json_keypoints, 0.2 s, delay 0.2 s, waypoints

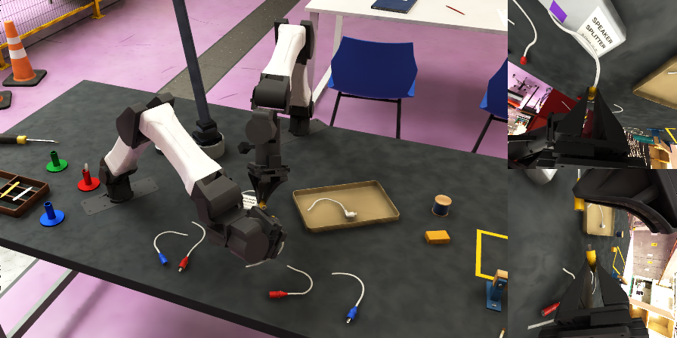R 464 -85 953, -2 86 -51, -3 51 86, 13. L 367 -51 938, 39 -26 -88, 29 94 -15, 13. Camera 1115 -555 1680, -68 44 -59, 54 84 0
{"right": {"points": [466.3, -188.8, 1014.0, 464.8, -93.7, 939.0, 463.8, -77.2, 967.1]}, "left": {"points": [320.5, -20.3, 1044.5, 372.0, -35.9, 936.0, 362.4, -66.7, 940.8]}}

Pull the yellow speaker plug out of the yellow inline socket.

{"right": {"points": [429.3, -219.0, 1024.1, 424.7, -122.4, 952.2, 426.2, -110.4, 971.8]}, "left": {"points": [366.7, -36.6, 1049.3, 417.3, -56.9, 941.7, 410.5, -78.8, 945.1]}}
